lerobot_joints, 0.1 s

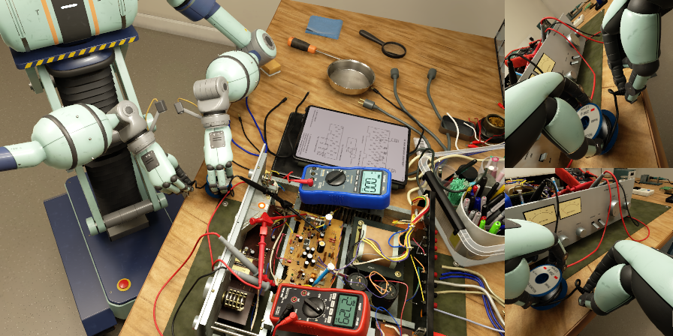R joints 73 12 -108 117 -165 82 -35, 428 117 40, 13 54 -83, 97 -24 0, 0, tips 16 38 124, 16 54 125, 7 45 63, -10 43 56. L joints 13 46 -33 134 20 -74 29, 447 188 37, 15 6 -99, -92 38 -11, 37, tips 16 -20 123, 24 -73 125, 5 -71 125, -10 -43 56. Torso joints 371. Camera 1066 -112 879, -55 35 -75, 49 87 5
{"right_j1.pos": 73.4, "right_j2.pos": 12.1, "right_j3.pos": -108.4, "right_j4.pos": 117.4, "right_j5.pos": -164.6, "right_j6.pos": 81.5, "right_j7.pos": -35.0, "right_grip.pos": 0, "right_thumb_x.pos": 15.8, "right_thumb_y.pos": 37.8, "right_thumb_z.pos": 124.0, "right_index_x.pos": 16.3, "right_index_y.pos": 54.3, "right_index_z.pos": 124.8, "right_middle_x.pos": 6.7, "right_middle_y.pos": 44.9, "right_middle_z.pos": 62.8, "right_ring_x.pos": -10.0, "right_ring_y.pos": 42.9, "right_ring_z.pos": 55.7, "left_j1.pos": 12.6, "left_j2.pos": 45.6, "left_j3.pos": -32.9, "left_j4.pos": 134.0, "left_j5.pos": 20.1, "left_j6.pos": -74.3, "left_j7.pos": 29.4, "left_grip.pos": 38, "left_thumb_x.pos": 15.5, "left_thumb_y.pos": -20.5, "left_thumb_z.pos": 123.4, "left_index_x.pos": 24.3, "left_index_y.pos": -72.8, "left_index_z.pos": 124.8, "left_middle_x.pos": 5.1, "left_middle_y.pos": -71.2, "left_middle_z.pos": 125.0, "left_ring_x.pos": -10.0, "left_ring_y.pos": -42.9, "left_ring_z.pos": 55.6, "t1.pos": 370.9}

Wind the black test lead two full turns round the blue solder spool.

{"right_j1.pos": 73.7, "right_j2.pos": 12.9, "right_j3.pos": -108.4, "right_j4.pos": 117.3, "right_j5.pos": -164.5, "right_j6.pos": 80.7, "right_j7.pos": -35.3, "right_grip.pos": 0, "right_thumb_x.pos": 20.6, "right_thumb_y.pos": 70.6, "right_thumb_z.pos": 107.1, "right_index_x.pos": 22.5, "right_index_y.pos": 25.9, "right_index_z.pos": 109.4, "right_middle_x.pos": 6.7, "right_middle_y.pos": 44.9, "right_middle_z.pos": 62.8, "right_ring_x.pos": -9.9, "right_ring_y.pos": 42.1, "right_ring_z.pos": 56.1, "left_j1.pos": 13.6, "left_j2.pos": 44.6, "left_j3.pos": -33.5, "left_j4.pos": 133.5, "left_j5.pos": 19.9, "left_j6.pos": -75.0, "left_j7.pos": 29.2, "left_grip.pos": 23, "left_thumb_x.pos": 17.5, "left_thumb_y.pos": -45.2, "left_thumb_z.pos": 117.4, "left_index_x.pos": 22.3, "left_index_y.pos": -60.5, "left_index_z.pos": 122.8, "left_middle_x.pos": 6.0, "left_middle_y.pos": -60.7, "left_middle_z.pos": 121.7, "left_ring_x.pos": -10.0, "left_ring_y.pos": -42.1, "left_ring_z.pos": 56.3, "t1.pos": 370.9}
